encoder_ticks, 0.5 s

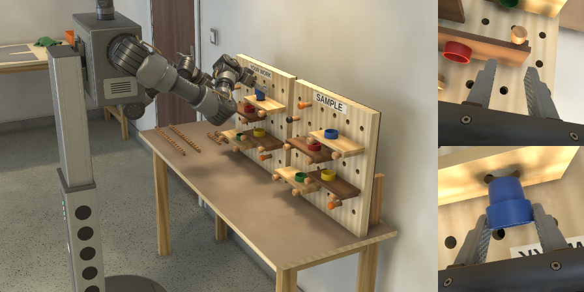R joints 53 4 -60 89 -6 -82 64, 686 19 395, 82 4 -57, -5 100 0, 49. L joints 16 8 -12 122 -36 -92 52, 563 201 327, 71 4 -70, -6 100 0, 34. Torso joints 923. Base. Camera -371 -2042 1076, 36 85 -38, 92 -39 -1
2648,2091,1362,3056,1983,1118,2776,49,2228,2142,1915,3432,1640,1004,2641,34,923,0,0,2048

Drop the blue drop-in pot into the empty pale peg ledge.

2659,2102,1326,3050,2003,1133,2795,41,2228,2142,1916,3432,1640,1004,2640,34,923,0,0,2048
